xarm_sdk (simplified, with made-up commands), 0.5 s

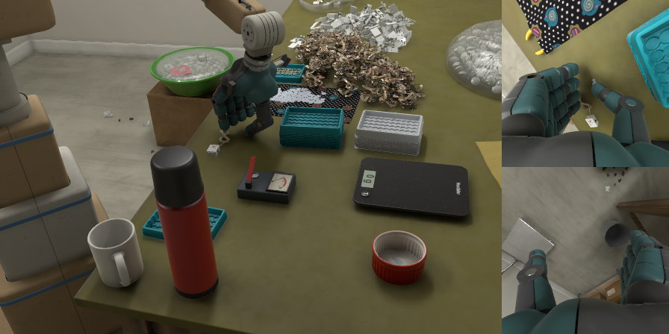R 662 -242 872, 0 0 -100, 0 100 0, 156, tips 0 -96 181, 43 93 184, 14 93 184, -14 93 184, -43 93 184. L 231 520 775, -32 -9 -94, 91 26 -33, 23, tips 0 26 181, 43 -23 183, 14 -23 183, -14 -23 183, -43 -23 183. Camera 1270 36 1413, -75 35 -56, 47 88 -7
right.set_servo_cartesian([661.9, -241.6, 872.1, -179.8, -0.2, -180.0])
right.set_gripper_position(850)
right.move_thumb(0.0, -95.8, 180.6)
right.move_index(42.7, 92.9, 183.7)
right.move_middle(14.2, 92.9, 183.7)
right.move_ring(-14.2, 92.9, 183.7)
right.move_little(-42.7, 92.9, 183.7)
left.set_servo_cartesian([230.7, 520.2, 775.3, -160.5, -0.2, 105.7])
left.set_gripper_position(127)
left.move_thumb(0.0, 26.5, 180.5)
left.move_index(42.7, -22.8, 183.4)
left.move_middle(14.2, -22.8, 183.4)
left.move_ring(-14.2, -22.7, 183.4)
left.move_little(-42.7, -22.8, 183.4)

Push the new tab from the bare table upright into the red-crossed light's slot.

right.set_servo_cartesian([662.0, -241.4, 872.2, -179.9, -0.1, -180.0])
left.set_servo_cartesian([190.0, 508.2, 774.5, -160.2, -0.1, 105.8])
left.set_gripper_position(135)
left.move_thumb(0.0, 27.6, 181.0)
left.move_index(42.7, -22.4, 183.1)
left.move_middle(14.2, -22.4, 183.1)
left.move_ring(-14.2, -23.8, 183.6)
left.move_little(-42.7, -22.4, 183.1)
